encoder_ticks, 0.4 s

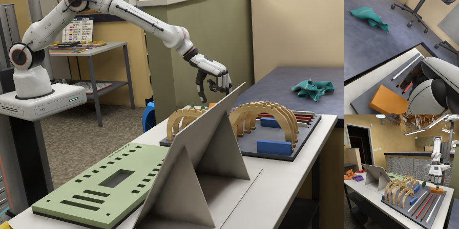R joints -27 48 73 0 26 -15, 755 383 83, 0 0 -100, 86 51 0, 43, tips 21 22 176, 22 111 178, 9 62 106, -14 57 94, -31 56 85. Torso joints 484. Base. Camera 1762 -982 575, -64 70 -31, 76 65 -10
1746,2590,2882,2048,2341,1873,43,21,22,176,22,111,178,9,62,106,-14,57,94,-31,56,85,484,0,0,2048

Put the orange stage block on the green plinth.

1744,2591,2888,2062,2323,1873,43,21,22,177,22,111,178,9,62,106,-15,57,94,-30,56,84,484,0,0,2048
